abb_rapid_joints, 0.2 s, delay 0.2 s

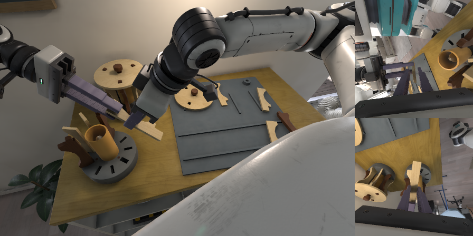R joints 91 54 -82 135 75 -68 -140, 416 -83 217, 40 41 -82, -71 71 1, 21. L joints 88 10 -86 51 141 -94 -1, 449 -53 238, -58 -58 -57, 40 41 -82, 28. Torso joints 380. Base. Head -32 50. Camera 135 -41 534, 54 -34 -77, -53 -85 0
T_ROB_R: MoveAbsJ [90.6,53.9,-82.1,135.0,75.1,-67.8,-140.1], vmax, fine, tool0;
T_ROB_R: g_MoveTo 20.7;
T_ROB_L: MoveAbsJ [87.5,10.4,-86.2,51.3,141.0,-94.2,-1.4], vmax, fine, tool0;
T_ROB_L: g_MoveTo 27.5;
Set_torso [379.5];
Set_base [0.0,0.0,0.0];
Set_head [-32.2,50.1];

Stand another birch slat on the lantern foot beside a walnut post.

T_ROB_R: g_MoveTo 0.0;
T_ROB_L: g_MoveTo 4.5;
Set_base [0.1,-0.1,0.0];
